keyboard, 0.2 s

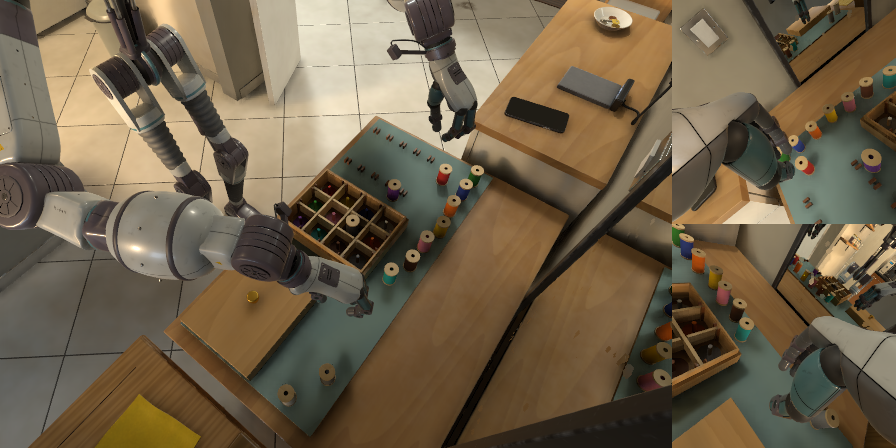R -6 794 306, -2 100 1, 98 2 -20, 42, tips 21 27 154, 30 89 154, 5 90 154. L 244 715 696, -1 100 0, -68 -1 73, 13, tips 21 -42 153, 30 -74 154, 6 -75 154. Camera 899, -1 85 52, 100 1 0

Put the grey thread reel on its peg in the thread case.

R> a8 s46 e4 x1 L> x1
